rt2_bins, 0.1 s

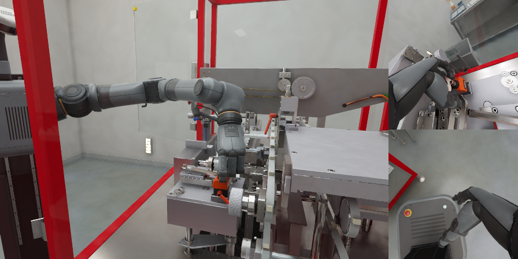R 129 -178 481, -32 65 -69, 65 -38 -66, 96, tips 17 -13 122, 29 106 124, 6 107 125, -18 107 121. L 604 520 1095, 0 0 -100, -90 44 0, 14, tips 17 -25 108, 26 -67 109, 6 -44 75, -13 -40 67. Camera 1084 182 1356, -86 45 -23, 46 89 1

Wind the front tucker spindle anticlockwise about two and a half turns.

0 128 128 128 128 128 128 0 128 128 128 128 128 128 128 128 128 128 128 128 128 128 128 128 128 128 235 128 127 128 128 128 128 128 128 128 128 128 128
